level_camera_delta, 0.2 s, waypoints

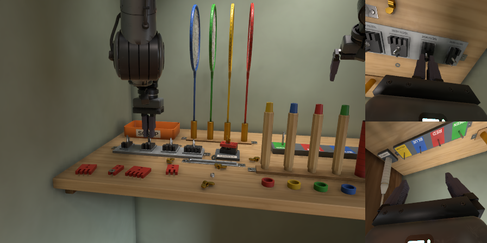R 499 50 832, 18 82 54, -94 -2 34, 94. L -113 256 930, 0 100 0, -98 0 19, 11. Base. Camera 318, 0 22 97, 100 -1 0

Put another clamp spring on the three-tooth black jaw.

R500500500501500499500 L500510500501502500489 B500500500
